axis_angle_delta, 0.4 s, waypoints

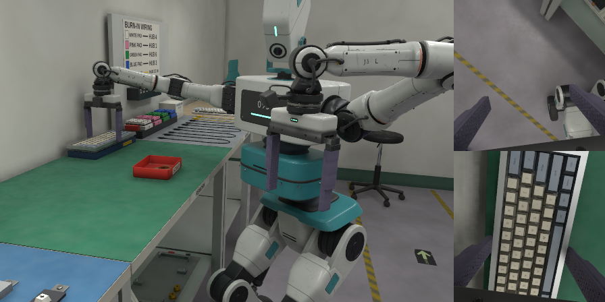R 356 -655 47, 0 0 -100, -59 81 0, 115. L 367 328 123, 0 0 -100, 0 -100 0, 128. Base. Camera 966 826 403, -62 -74 -25, -77 63 3

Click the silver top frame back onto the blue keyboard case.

right position: 0.0 0.0 -1.1; rotation: 0.28 -0.96 0.04 0.1; gripper: 10.5
left position: 0.0 0.0 0.0
base: 0.0 0.0 0.0
